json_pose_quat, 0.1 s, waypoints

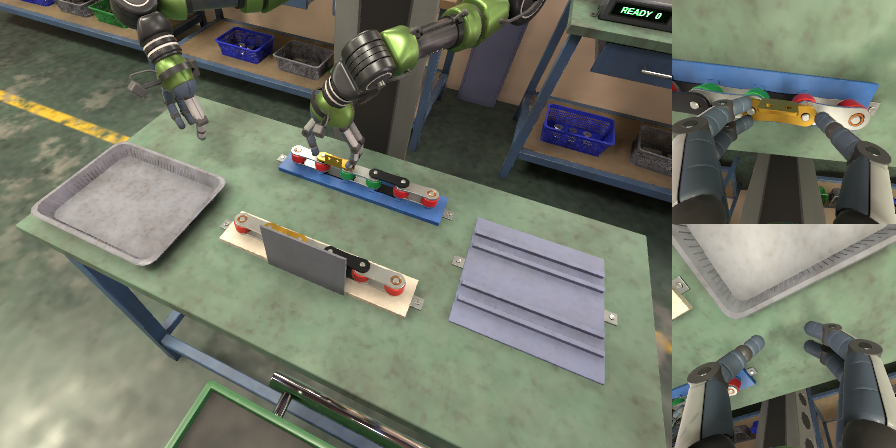R 305 -361 960, 0 0 -100, -57 -82 0, 44, tips 0 -31 145, 12 30 147, -12 30 147. L 275 -63 907, 1 3 -100, -24 -97 -4, 69, tips 0 43 145, 12 -43 146, -12 -42 146. Base. Camera 884 43 1439, -62 -9 -78, -18 98 2
{"right": {"position": [0.305, -0.361, 0.960], "rotation": [0.000, 0.954, -0.300, 0.001], "gripper": 0.044, "thumb": [0.000, -0.031, 0.145], "index": [0.012, 0.030, 0.147], "middle": [-0.012, 0.030, 0.147]}, "left": {"position": [0.275, -0.063, 0.907], "rotation": [0.017, -0.992, 0.121, -0.004], "gripper": 0.069, "thumb": [0.000, 0.043, 0.145], "index": [0.012, -0.043, 0.146], "middle": [-0.012, -0.042, 0.146]}, "base": [0.000, 0.000, 0.000]}

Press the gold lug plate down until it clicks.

{"right": {"position": [0.307, -0.361, 0.960], "rotation": [-0.001, 0.956, -0.295, 0.002], "index": [0.012, 0.031, 0.147], "middle": [-0.012, 0.030, 0.146]}, "left": {"position": [0.279, -0.031, 0.937], "rotation": [0.000, -0.992, 0.124, -0.003], "gripper": 0.065, "thumb": [0.000, 0.041, 0.146], "index": [0.012, -0.039, 0.148], "middle": [-0.012, -0.041, 0.147]}}
